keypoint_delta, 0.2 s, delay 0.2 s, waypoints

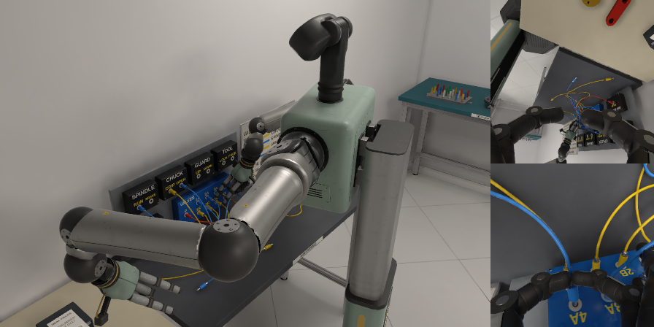R -61 971 1551, -34 94 7, -66 -18 -73, 0, tips 0 -10 130, 23 80 144, 0 6 132, -23 80 144. L -266 748 774, 19 83 52, -94 1 33, 17, tips 0 18 129, 23 -103 129, 0 -16 131, -23 -103 129. Base. Camera 1077, -1 47 88, 100 2 0

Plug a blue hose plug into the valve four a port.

R496500501505501499505501499t500504498i500498501m500491495r500500500 L501500500499499500500499501t500500500i500501500m500500500r500500500 B500500500
